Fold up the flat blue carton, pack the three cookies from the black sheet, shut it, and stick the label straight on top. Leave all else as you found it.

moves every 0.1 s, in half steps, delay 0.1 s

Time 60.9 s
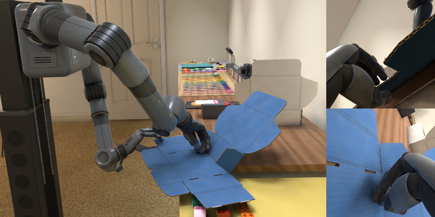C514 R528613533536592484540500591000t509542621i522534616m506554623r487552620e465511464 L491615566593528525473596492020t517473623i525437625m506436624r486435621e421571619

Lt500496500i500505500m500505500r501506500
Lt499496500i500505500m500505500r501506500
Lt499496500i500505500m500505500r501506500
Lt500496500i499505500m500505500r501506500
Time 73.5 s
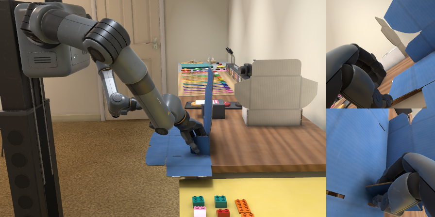C514 R526612533536592484543499590000t515536623i524550622m506551623r487552619e465509463 L497600619564577506424564493034t516479624i526428625m506428624r485427621e419531683

L537474497501516535500
L543478498502522531500
L549484500503530527500
L553488498503536525500
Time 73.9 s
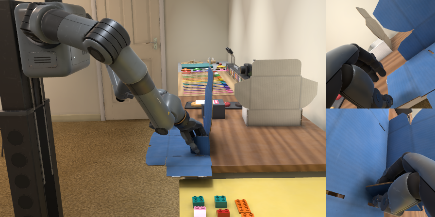C514 R526612533536592484543499590000t515536623i524550622m506551623r487552619e465509463 L502594618543590501410543503036t516479624i526427625m506427625r485427621e423518688

L557492499502540521500
L557496501499542516500
L556500503498542510500
L555504503495542503500
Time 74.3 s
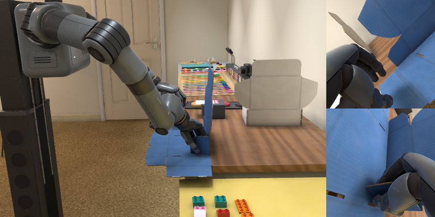C514 R526612533536592484543499590000t515536623i524550622m506551623r487552619e465509463 L512592618528596492409529531036t516479624i526427625m506427625r485427621e429508689

L553510500492544498500
L550518504491542494500
L547522509489540492500
L548522514488540489500
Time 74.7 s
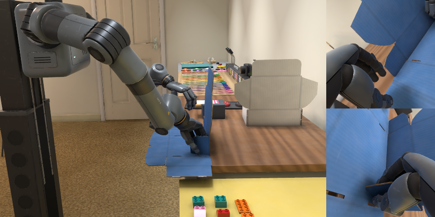C514 R526612533536592484543499590000t515536623i524550622m506551623r487552619e465509463 L522592618525595479424532556036t516479624i526427625m506427625r485427621e428518687

L553522511488540487500
L558526506488538487500
L564532496491532492500
L571540490495526497500
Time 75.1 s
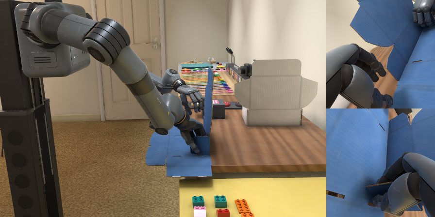C514 R526612533536592484543499590000t515536623i524550622m506551623r487552619e465509463 L534597620525589462449546573036t516479624i526427625m506427625r485427621e435540675

L572540488498518500500
L558534485502512500500
L535524478502506500500
L513514464
